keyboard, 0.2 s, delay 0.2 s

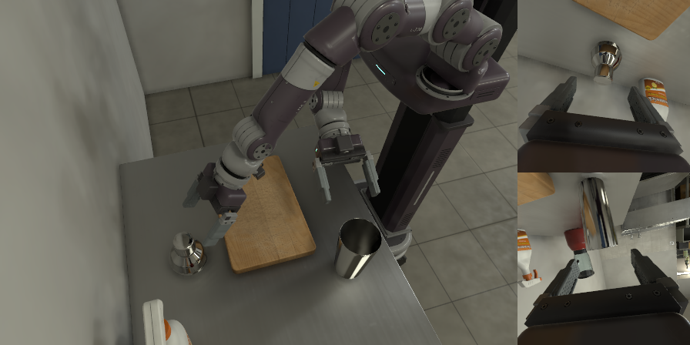R 195 658 464, 17 31 -94, 98 -1 18, 94. L -118 689 415, -50 82 -27, 48 0 -88, 94. Camera 823, 0 79 62, 100 0 0

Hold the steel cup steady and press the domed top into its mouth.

R> d2 f23 s16 L> a9 f14 s5 x16
